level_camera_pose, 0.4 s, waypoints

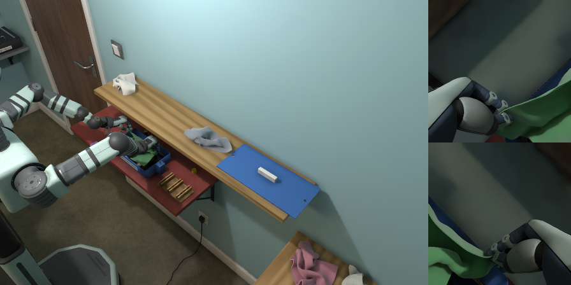R -297 1213 1251, 13 91 40, 55 -40 73, 0, tips 10 41 103, 19 42 105, 1 41 106, -11 39 103. L -435 1209 1376, 40 90 17, -66 41 -63, 0, tips 11 -32 105, 18 -42 105, 3 -39 106, -11 -39 102. Base. Camera 2116, 1 69 73, 100 -1 0
R426803563513591540555460573000t500500500i500500500m500500500r500500500 L391802594540590517434541437000t500500500i500500500m500500500r500500500 B500500500

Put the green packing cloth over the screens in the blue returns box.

R421808558509593536556465575000t507527483i496479488m503489493r500501500 L387806589536593512432535435000t506466481i497520489m502511493
